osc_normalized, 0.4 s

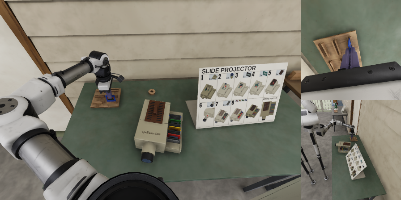R 815 27 73, 1 0 -100, -96 26 0, 2. Base. Camera 246 -24 621, 64 -20 -74, -30 -95 0

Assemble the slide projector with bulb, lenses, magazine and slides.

[-0.185, -0.241, 0.483, -0.001, -0.005, -0.058, 1.00, 0.000, 0.000, 0.000]
